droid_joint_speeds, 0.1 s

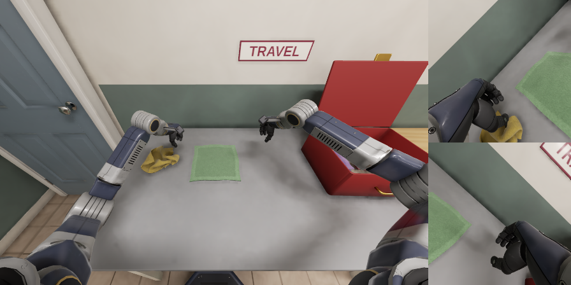R joints 49 87 -83 83 66 -60 31, 631 -237 981, 9 1 -100, 99 12 9, 30, tips 14 25 125, 21 69 125, 4 69 125, -12 70 122, -28 72 109. L joints 31 58 -49 81 38 -76 10, 637 179 942, 9 -2 -100, -97 25 -9, 30, tips 15 -25 124, 21 -69 126, 4 -69 125, -12 -70 122, -27 -72 109. Torso joints 539. Base. Head 0 42. Camera 118 -1 1407, 74 0 -67, 0 -100 0

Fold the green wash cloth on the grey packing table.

[-0.48, -0.14, -0.07, -0.42, -0.08, 0.07, -0.05, 0.69, 0.000, 0.000, 0.000, 0.000, 0.000, 0.000, 0.000, 0.000, 0.000, 0.000, 0.000, 0.000, 0.000, 0.000, 0.000, -0.29, 0.08, -0.01, -0.42, -0.05, 0.18, 0.04, 0.69, 0.000, 0.000, 0.000, 0.000, 0.000, 0.000, 0.000, 0.000, 0.000, 0.000, 0.000, 0.000, 0.000, 0.000, 0.000, 0.001, 0.000, 0.000, 0.00, 0.00, 0.00]
